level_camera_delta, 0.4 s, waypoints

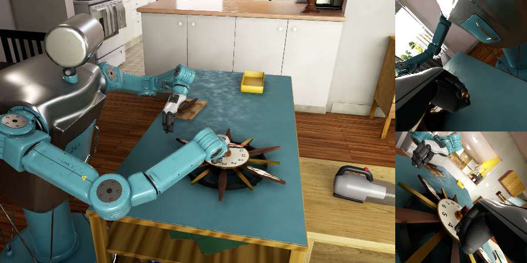R 82 598 932, 13 95 30, 36 -32 88, 0, tips 21 44 80, 17 48 124, 6 44 74. L -100 604 1163, -2 99 -10, 30 10 95, 6, tips 17 -35 124, 24 -60 126, 6 -52 123. Base. Camera 655, 1 47 88, 100 -1 0

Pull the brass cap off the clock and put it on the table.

R500514500498501502500t501501501i499504501m500500500 L494537505500500501494t502491497i498511496m500500500 B500500500
